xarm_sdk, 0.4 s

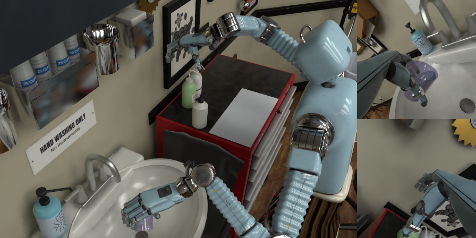R 598 -13 311, 0 0 -100, 100 0 0, 108, tips 16 23 126, 25 155 127, 7 155 127, -11 156 122, -28 156 103. L 450 519 65, 11 10 -99, -70 -70 -15, 71, tips 16 -44 128, 25 -132 127, 6 -131 127, -11 -127 122, -28 -128 107. Camera 40 1053 988, 37 -69 -62, -87 -49 1
right.set_servo_cartesian([598.3, -13.4, 310.7, -180.0, 0.1, 90.0])
right.set_gripper_position(850)
right.move_thumb(16.1, 22.8, 126.3)
right.move_index(24.9, 155.3, 127.3)
right.move_middle(6.5, 155.1, 127.3)
right.move_ring(-11.4, 155.8, 122.5)
right.move_little(-28.0, 155.9, 103.0)
left.set_servo_cartesian([449.7, 519.1, 64.7, -171.4, -0.1, -45.0])
left.set_gripper_position(560)
left.move_thumb(16.0, -44.0, 128.0)
left.move_index(24.6, -132.0, 127.4)
left.move_middle(6.4, -131.3, 127.4)
left.move_ring(-11.2, -126.6, 122.3)
left.move_little(-27.7, -128.4, 106.6)

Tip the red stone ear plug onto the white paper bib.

right.set_servo_cartesian([598.3, -13.5, 310.7, -180.0, 0.0, 90.0])
left.set_servo_cartesian([451.4, 516.7, 65.9, -171.0, 7.8, -44.8])
left.set_gripper_position(441)
left.move_thumb(16.1, -51.5, 129.0)
left.move_index(24.1, -124.1, 127.4)
left.move_middle(6.5, -126.6, 127.3)
left.move_ring(-11.1, -125.1, 122.3)
left.move_little(-27.6, -128.2, 106.6)
